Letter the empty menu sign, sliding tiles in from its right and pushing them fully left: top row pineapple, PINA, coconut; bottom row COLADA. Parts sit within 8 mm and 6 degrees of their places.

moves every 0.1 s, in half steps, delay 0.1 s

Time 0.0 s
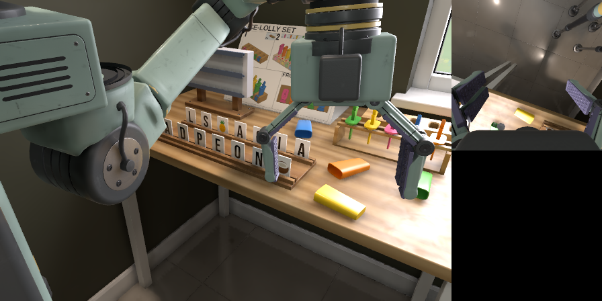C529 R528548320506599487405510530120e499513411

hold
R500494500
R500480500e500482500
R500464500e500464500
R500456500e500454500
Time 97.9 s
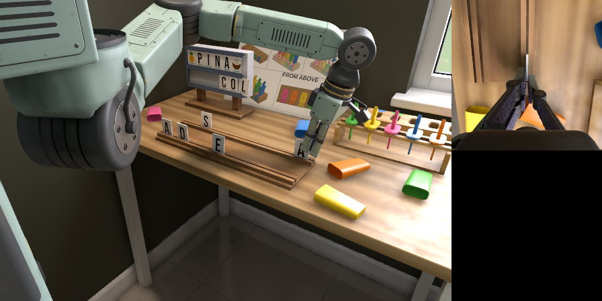C529 R550591422479597515559500581002e475518427

R498454504504502496500
R497444508509504487500
R494454521519508468500
R489476537534512447500e382486508
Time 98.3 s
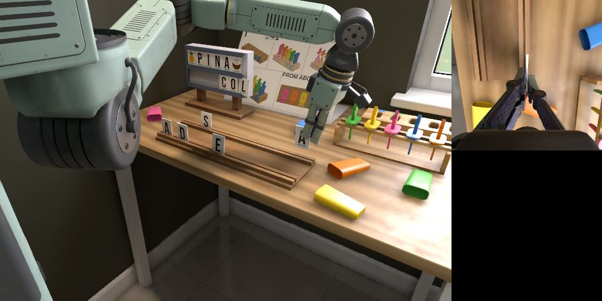C529 R550581423486597520561492579002e471513427

R479490558541514438500
R470492579539514441500
R462492595528508455500
R456492604516502473500
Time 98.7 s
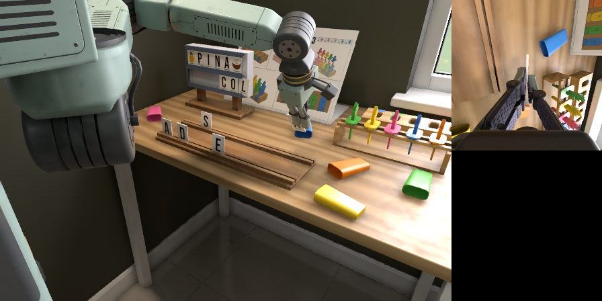C529 R544578436527585545555448565002e444512427

R455492612505496488500
R457494614498494498500
R461494614489492511500
R465492615480490526500
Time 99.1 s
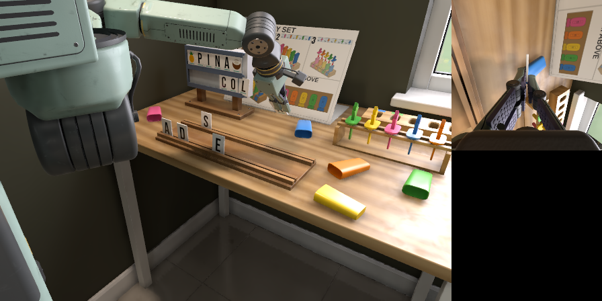C529 R535577460532582548550443565002e427517424

R476490602473490540500
R487490581468490549500
R493490565466492551500
R495488557470492549500
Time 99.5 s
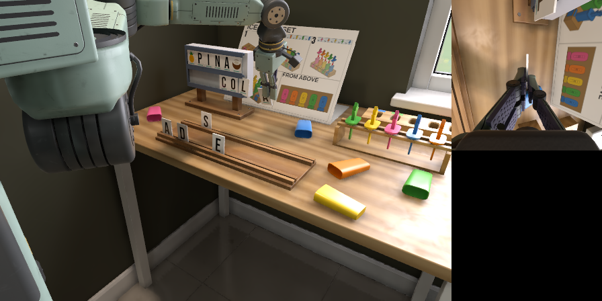C529 R531575480503595530557474578002e441514427

R490490551475494542500
R481494536486496527500
R476498524
R481498512
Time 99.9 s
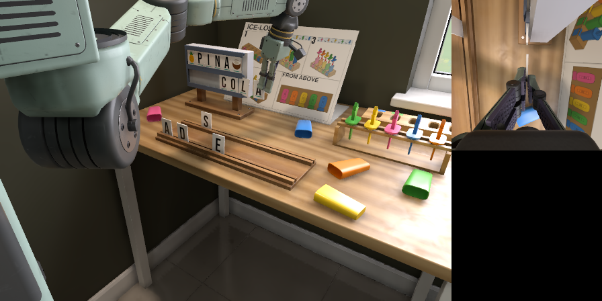C529 R528573490479597514557500582002e467516428

hold
hold
hold
hold
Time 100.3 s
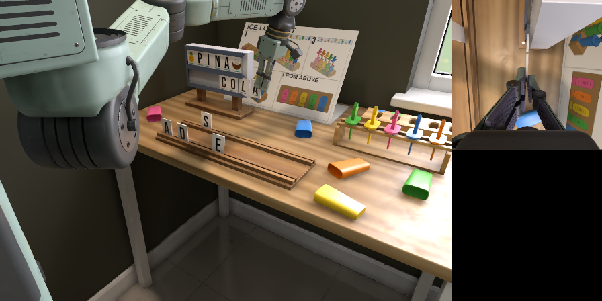C529 R526573491479597515557500582002e466516428

R498502502
R496502504
R495500506
R491500507
R491500507
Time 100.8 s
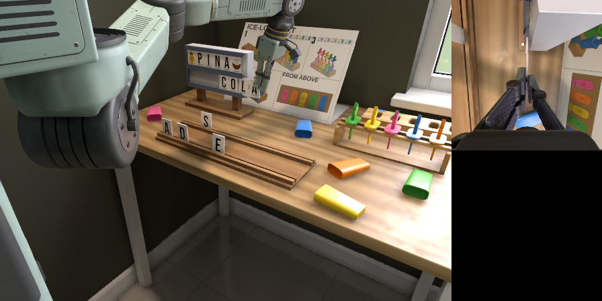C529 R525573492479597515557500582002e466516428

R491500507
R491500507
R489500507
R491500507
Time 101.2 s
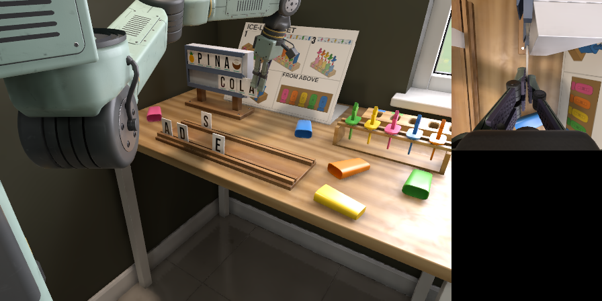C529 R523573493479597515557500582002e465516429

R491500507
R491500507
R491500507
R491500507
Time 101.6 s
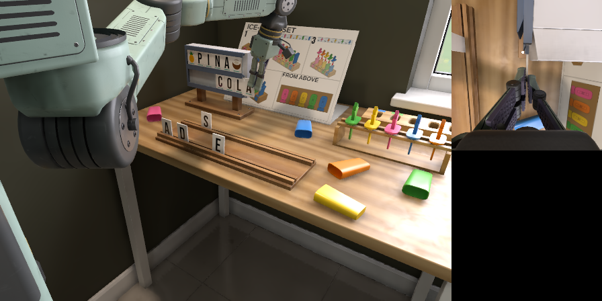C529 R521573494479597515557500582002e464516429

R491500507
R491500507
R491500507
R491500507
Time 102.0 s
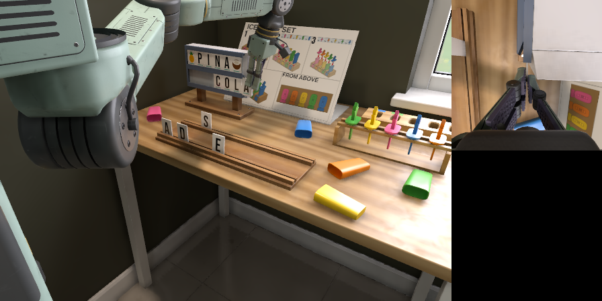C529 R519573496479597515557500582002e463516429

R491500507
R491500507
R491500507
R493500507
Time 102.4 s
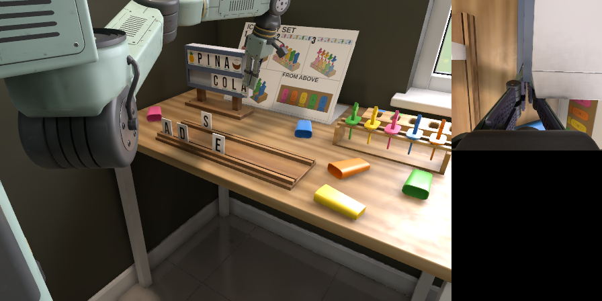C529 R517573497479597515557500582002e462517429

hold
hold
R498500500500500500511
hold
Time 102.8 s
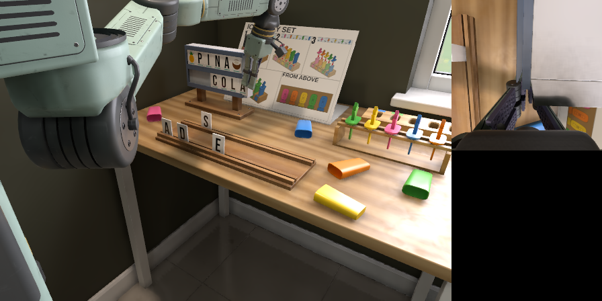C529 R517573498479597514557500582002e462517429

hold
hold
hold
hold
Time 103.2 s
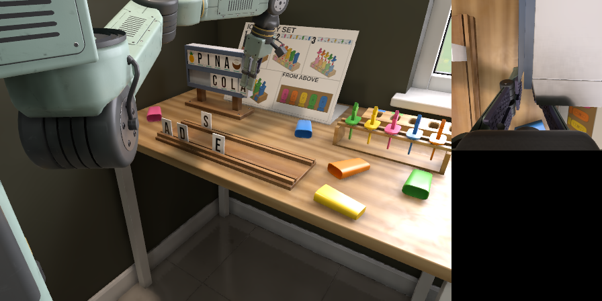C529 R517573498479597514557500582016e462517429

R504502500
R517502491
R526502478506500498500
R523498466515502487500
R507496459526502476500
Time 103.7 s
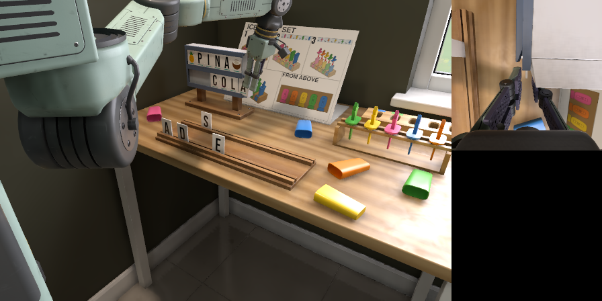C529 R520574496479597516557499582017e462516429

R483496463533500467500e362476483
R467496465539500461500e345484471
R455494460539504461500
R437494441539512465500
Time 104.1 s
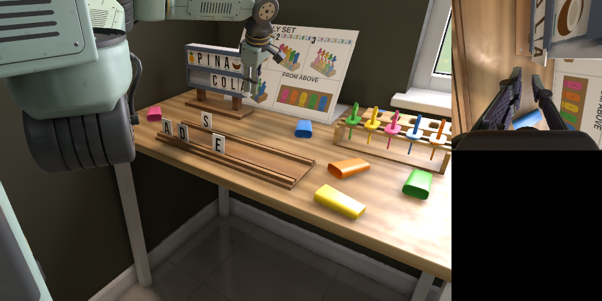C529 R517573488500592538554468578017e436511425

R425494422532518477500e346510429
R420496412518520495500e374526434
R418498410501518512500e407508438
R413504415484510523500e441488447
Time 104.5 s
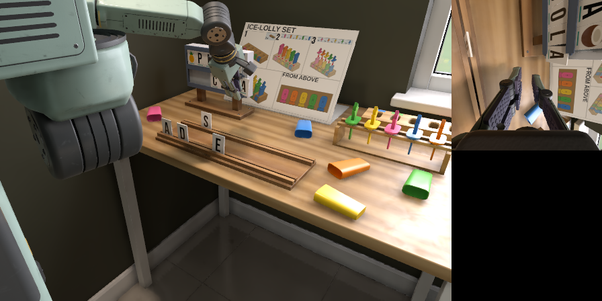C529 R503572473520580557555443561017e405512412

R411510421469500533500e469494470
R410516427455488540500e498490494
R416520437449480542500e517500517
R427524448453480538500e526508526
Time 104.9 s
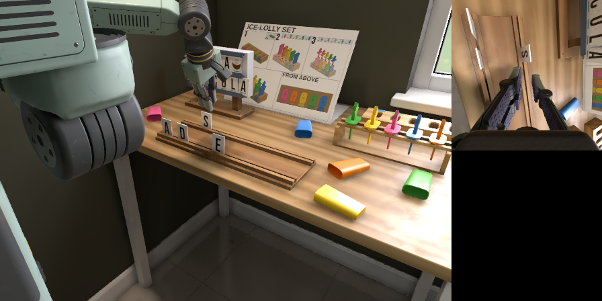C529 R486573457507589545565462566017e396511404

R447530462462484529500e524508524
R472536480479490518500e518508519
R492532495
R500518500
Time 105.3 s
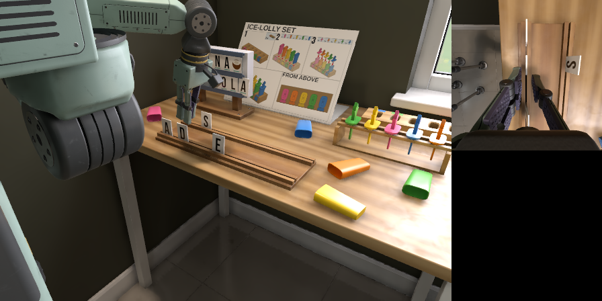C529 R473580447480597516559499580017e400512408

hold
hold
R500510500
R500522502
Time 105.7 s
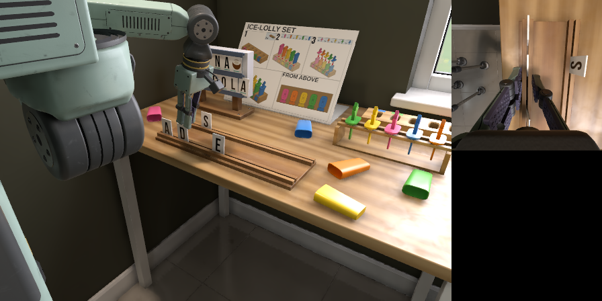C529 R473582447479597516559500581017e400513409

R500532502
R500536502
R500532500
R500522500
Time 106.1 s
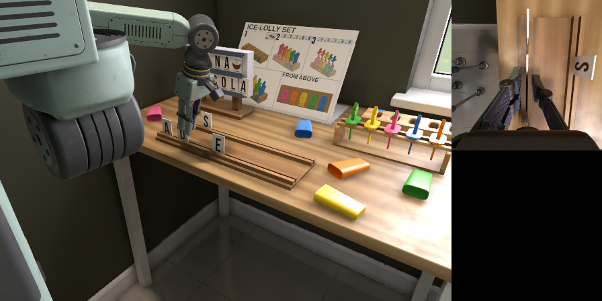C529 R473588448479597515559500581017e401516410

hold
hold
R500500500
hold
R500500500500500500483
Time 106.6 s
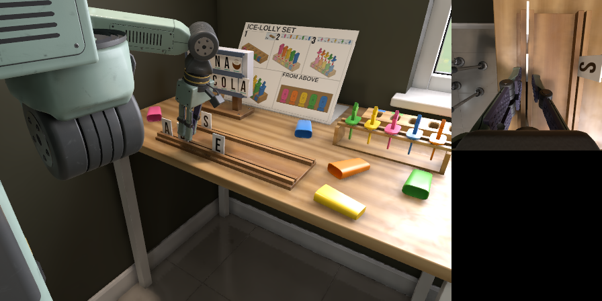C529 R473591448479597516559500581017e401517410

hold
hold
hold
hold
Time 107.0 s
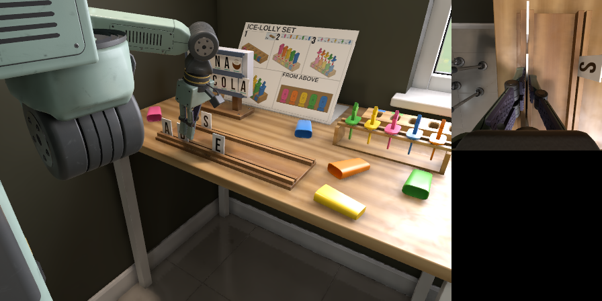C529 R473591448479597516559500581006e401517410

hold
R500498500
R500482500
R502460502
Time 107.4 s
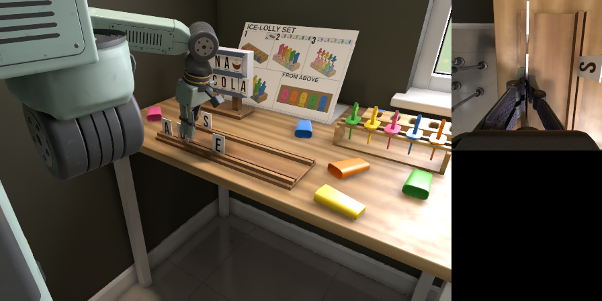C529 R473591448479597516559500581002e401517410

R513442509507504493500
R528434518517508485500
R553440536532516471500
R577450552545520462500
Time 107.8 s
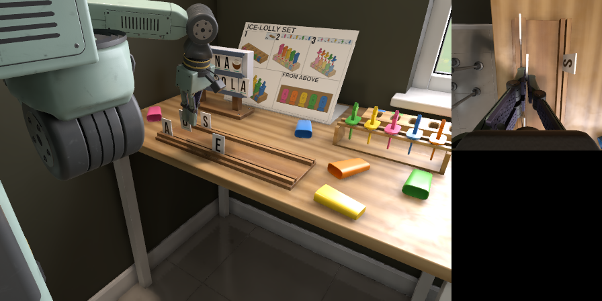C529 R476580450485596522561492579002e399513408

R595462562545522462500
R604470568542520468500
R608484567528514480500
R610496567517510489500e577522562
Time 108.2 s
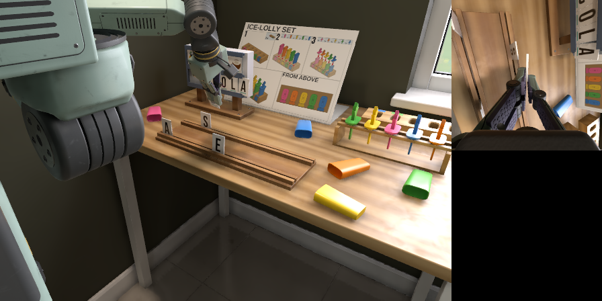C529 R494571462513586550565455561002e399517409

R608504571500502500500
R604510570487496511500
R583512557474488522500
R566512549464480529500
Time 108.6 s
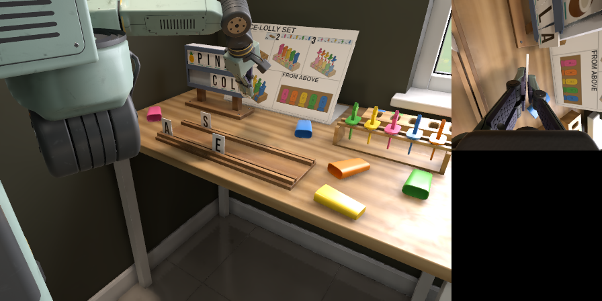C529 R516571477514585550566454559002e420519422

R552508542460478529500
R537508533464478529500
R526508528468478529500
R510506525478486522500
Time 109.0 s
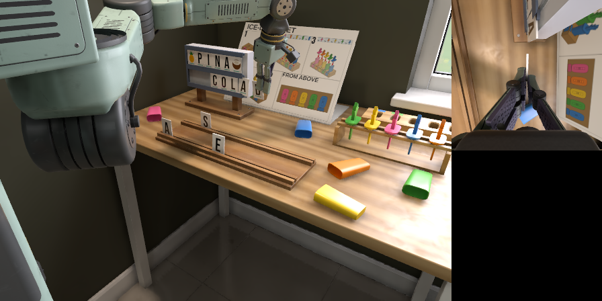C529 R527573486490596525562486577002e453518430

R488502523491494511500
R477500518
hold
hold
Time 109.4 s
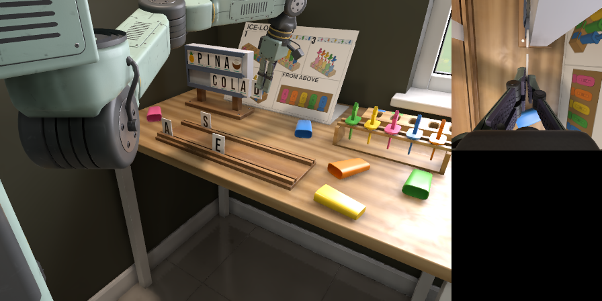C529 R527573490479597515557500582002e466520429

R500502500500500502500
hold
hold
R498498502
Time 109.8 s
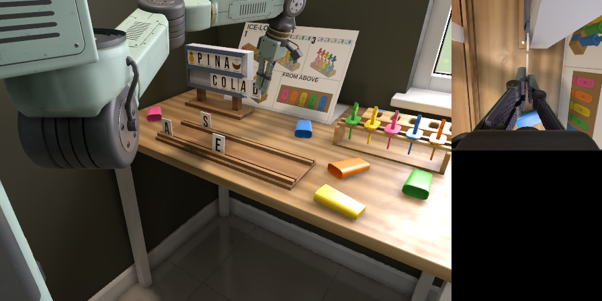C529 R526573491478597515558500582002e466520429

R494498504
R493500507
R491500507
R491500507
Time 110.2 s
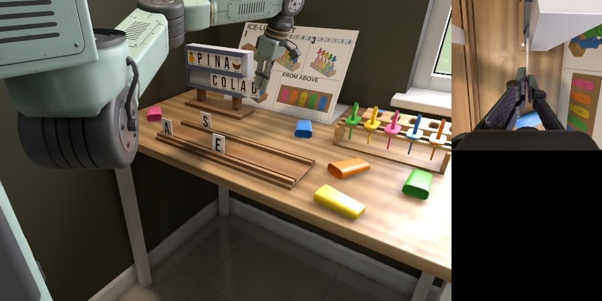C529 R525573492478597515558500582002e465520429

R491500507
R491500507
R491500507
R491500507
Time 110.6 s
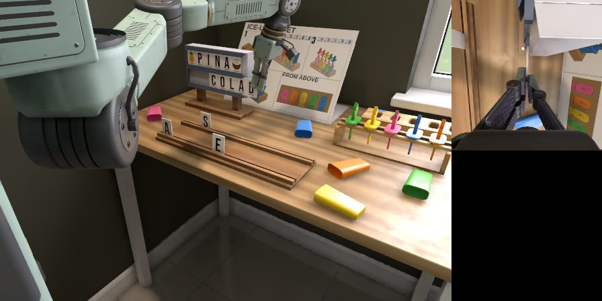C529 R523573493478597515557500582002e464520430

R491500507
R491500507
R491500509
R491500509
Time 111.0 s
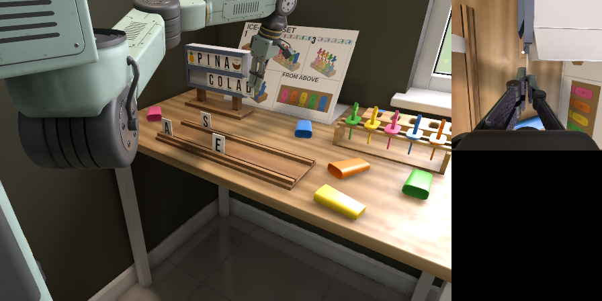C529 R521573495478597515557500582002e463520430

R491500507
R491500507
R489502507
R491502507
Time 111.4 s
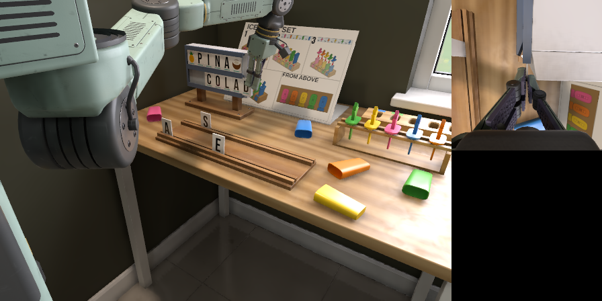C529 R519573496478596515558500582002e463520430

R491502507
R491500507
R491502507
R493502507
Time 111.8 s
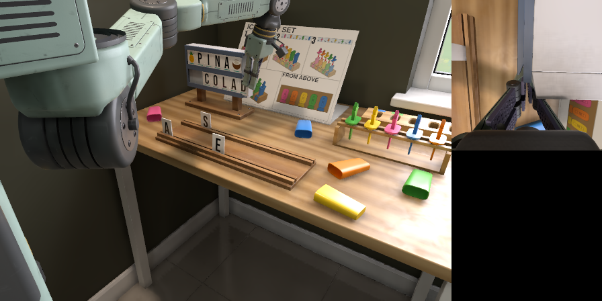C529 R517573497478596515557500582002e462520430

hold
hold
R500500500
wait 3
R500500500500500500511
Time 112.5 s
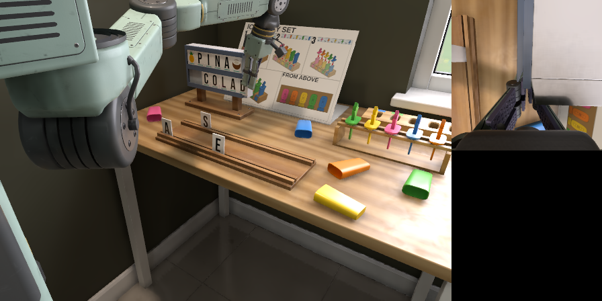C529 R517573498479597515558500582002e461520430

hold
hold
hold
R502502500
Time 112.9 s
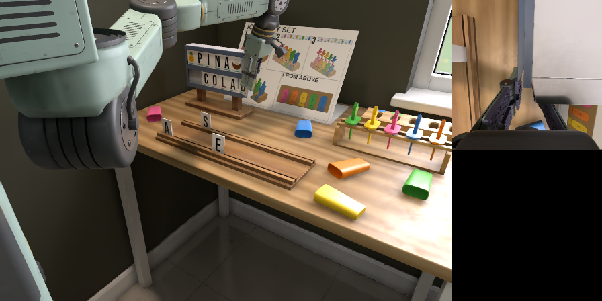C529 R517573498479597515558500582017e461520430

R513502491
R524502480502498498500
R522500470513494489500
R503500466526490478500
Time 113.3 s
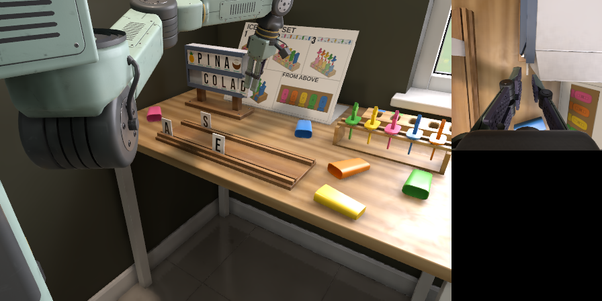C529 R520574495480597516557498582017e462520430

R475498468535488467500
R455500472541486460500
R439500469543488458500
R418502459541494460500e326516440
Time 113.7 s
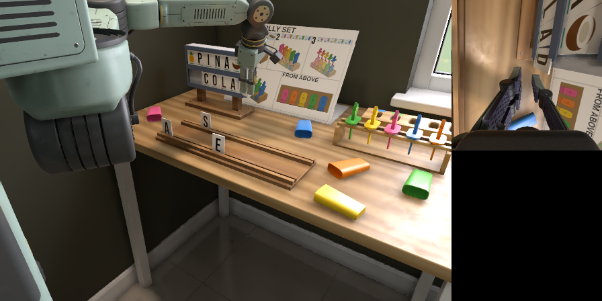C529 R514574488500591542544463582017e436517427

R401502448534502469500
R395504442519512488500
R393506439504518506500
R393508439490518521500
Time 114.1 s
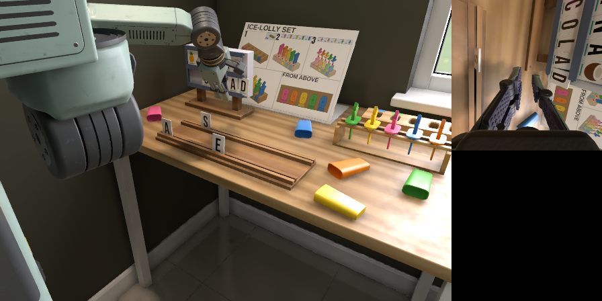C529 R493574477516579559540440570017e402519412

R391512439475512532500
R395512439457506542500
R407512443447502544500e510476501
R422512450447500542500e522498522
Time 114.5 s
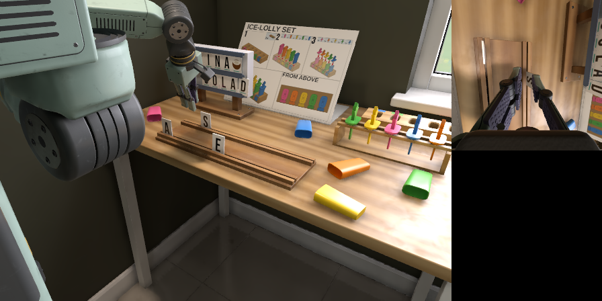C529 R471576464499591541556467576017e391512399

R438518459457500536500
R466524477474498522500
R485524489487498511500
R496516496
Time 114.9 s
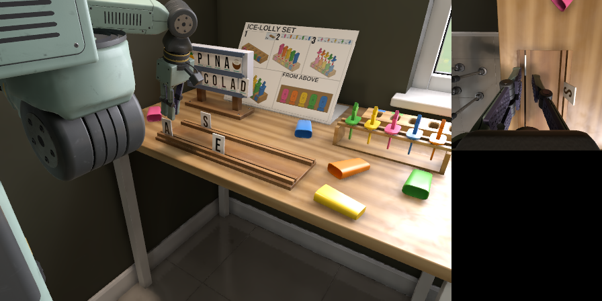C529 R461581457480597517559498580017e394511402

hold
hold
R500510502
R500522502
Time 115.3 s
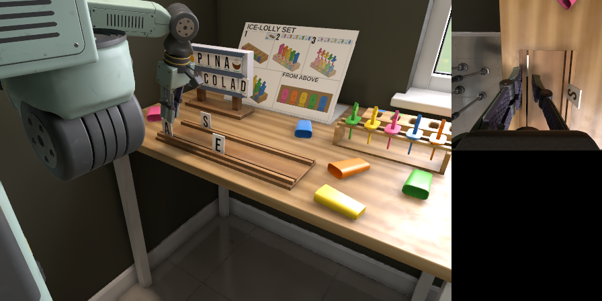C529 R460582457479597515559500581017e395512403

R500534500
R500536500
R500530500
R500522500
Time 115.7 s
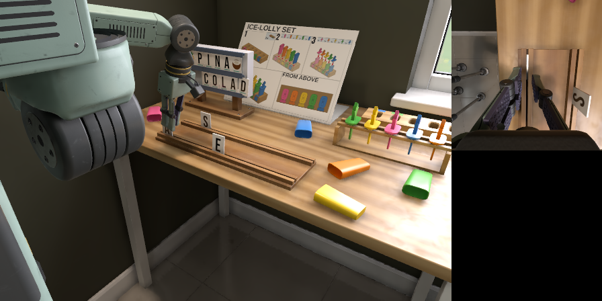C529 R460589457479597515559500581017e395515404

R500512500
hold
hold
R500500500500500500483
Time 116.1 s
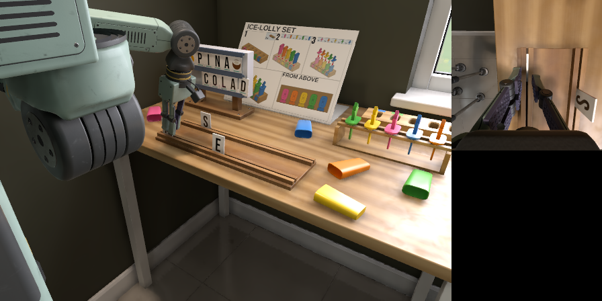C529 R460591457479597515559500581017e395516405

hold
hold
hold
hold
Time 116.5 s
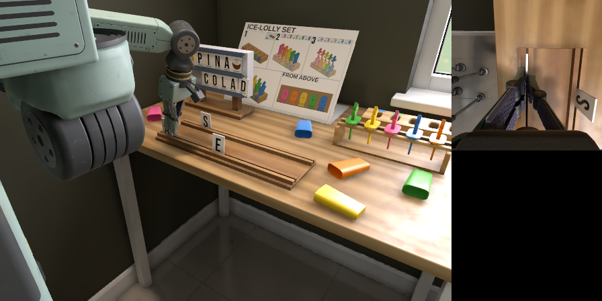C529 R460591457479597515559500581002e395516405

hold
R500496500
R500480500
R500462500
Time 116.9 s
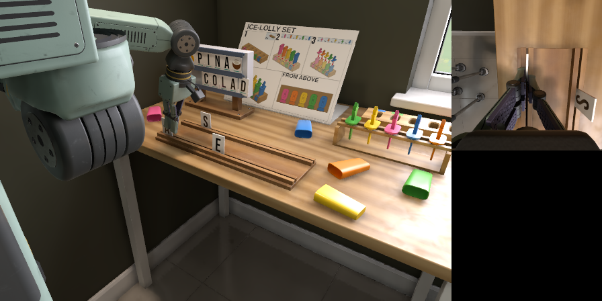C529 R460590457479597515559500581002e395516405

R508446505507498493500
R523438510517496487500
R548444520534492471500
R571456532549486458500
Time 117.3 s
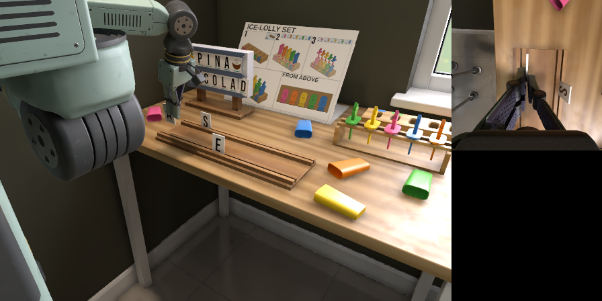C529 R464579459485596523557489581002e394512402

R590466543552488452500e477538492
R598474548547492456500e499544516
R607484555536498469500e530534544
R609494559523504484500e557522563
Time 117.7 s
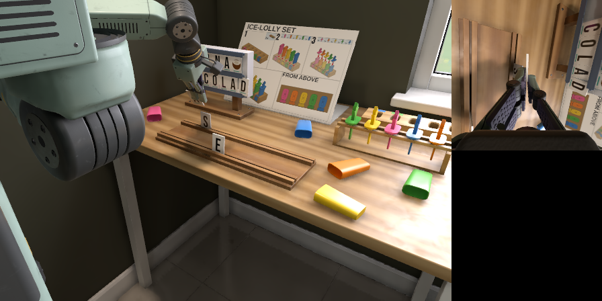C529 R482572468510583554540447574002e391517401

R609502561512508497500
R607508559500510506500
R609510553489510517500
R608510545476508526500
